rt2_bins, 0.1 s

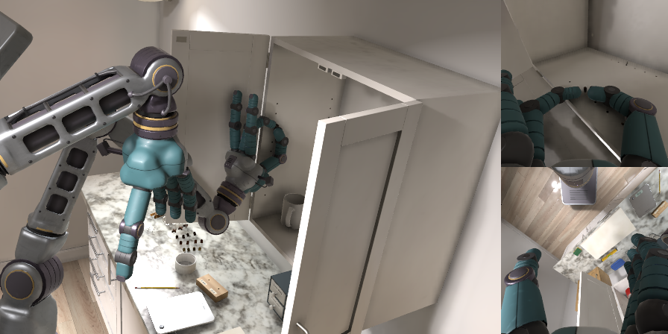R 444 88 716, 0 0 -100, 0 100 0, 202, tips 0 -119 232, 37 116 235, 0 116 235, -37 116 235. L 559 696 776, 31 63 71, 51 52 -68, 13, tips 0 22 208, 37 -158 212, 0 -19 211, -37 -158 211. Camera 822 -702 1311, -21 88 -43, 96 28 10

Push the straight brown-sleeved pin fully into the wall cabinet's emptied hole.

0 128 128 128 128 128 128 0 128 128 128 128 128 128 128 128 128 128 128 128 128 128 128 128 128 128 238 128 128 128 128 128 128 128 128 128 128 128 128
